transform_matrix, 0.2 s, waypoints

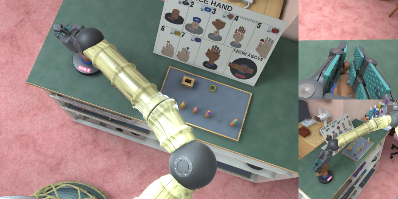R 711 261 189, 11 69 -72, 99 -14 2, 17. Camera 387 -281 1343, 23 14 -96, 51 -86 0
matrix: 0.087 0.990 0.108 0.711 0.715 -0.137 0.686 0.261 0.694 0.018 -0.720 0.189; gripper: 0.017

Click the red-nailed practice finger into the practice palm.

matrix: 0.087 0.990 0.108 0.710 0.715 -0.137 0.686 0.262 0.694 0.017 -0.720 0.189; gripper: 0.031
